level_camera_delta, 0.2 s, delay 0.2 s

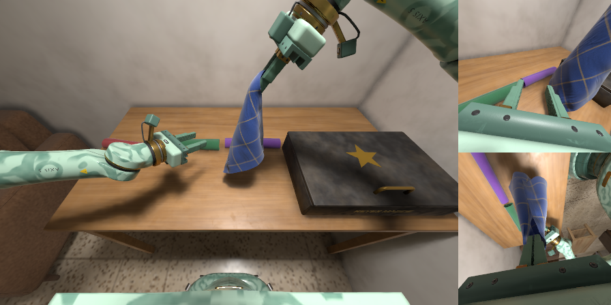R 70 162 332, -50 87 0, 0 0 -100, 2. L -103 351 348, 66 34 67, 71 1 -70, 44. Base. Head 0 50. Camera 529, 0 77 64, 100 0 0

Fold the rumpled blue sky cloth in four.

R500500500500500500498 B500500500 E499500
